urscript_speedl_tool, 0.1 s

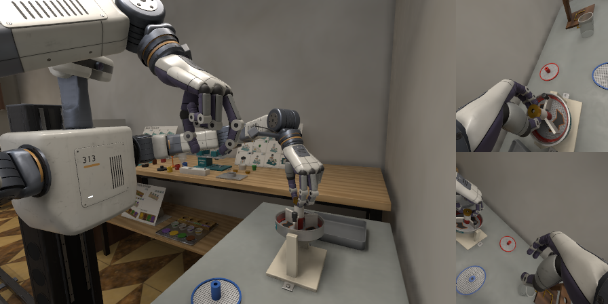R -30 43 353, 0 100 0, 93 0 -35, 38, tips 15 20 124, 24 73 126, 6 73 125, -9 40 66, -21 39 59. L 173 213 547, 0 100 1, -29 -1 96, 21, tips 14 -28 124, 24 -64 125, 6 -64 125, -10 -41 57, -21 -41 52. Base. Camera 393, -1 15 99, 100 4 0

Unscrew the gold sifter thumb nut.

speedl(in_tool([0.000, 0.000, 0.000, 0.00, 0.00, 0.00]), a=5) # right
rq_move(154) # right
set_thumb([0.000, 0.000, 0.000]) # right
set_index([0.000, 0.000, 0.000]) # right
set_middle([0.000, 0.000, 0.000]) # right
set_ring([0.000, 0.000, 0.000]) # right
set_little([0.000, 0.000, 0.000]) # right
speedl(in_tool([0.000, 0.000, 0.000, -0.01, 0.00, -1.70]), a=5) # left
rq_move(238) # left
set_thumb([0.000, 0.000, 0.000]) # left
set_index([0.000, 0.000, 0.000]) # left
set_middle([0.000, 0.000, 0.000]) # left
set_ring([0.000, 0.000, 0.000]) # left
set_little([-0.008, -0.017, -0.016]) # left
set_base([0.000, 0.000, 0.00])
